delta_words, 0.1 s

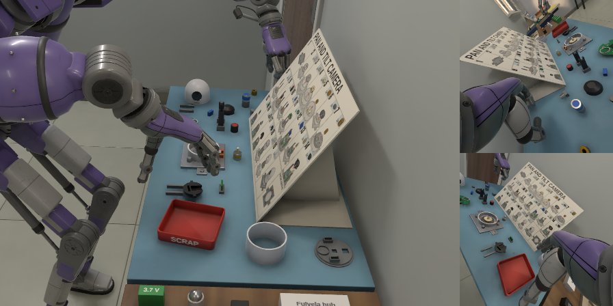R -66 480 668, 0 100 -1, 91 0 42, 96, tips 15 -12 123, 21 106 124, 4 106 125, -13 107 122. L 154 543 1222, 14 99 2, -26 1 97, 15, tips 17 -26 106, 17 -69 107, 6 -44 74, -10 -40 66. Base. Camera 633, 3 55 83, 100 -6 0

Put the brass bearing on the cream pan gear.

R right 0 tipaway 0t500500500i500500500m500500500r500500500 L right 48 down 20 away 5 tipaway 1 cw 4 tipright 3t500500500i500500500m500500501r500500500 B500500500
